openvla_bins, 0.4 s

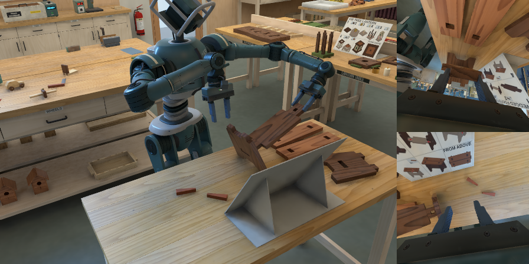R 85 -56 1300, 14 95 30, -87 26 -43, 50. L 460 -117 1582, -60 80 0, 52 38 -77, 56. Base. Camera 1726, -4 -88 -47

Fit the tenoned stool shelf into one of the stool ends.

175 116 176 144 123 135 117 145 146 149 132 131 126 116 128 128 128
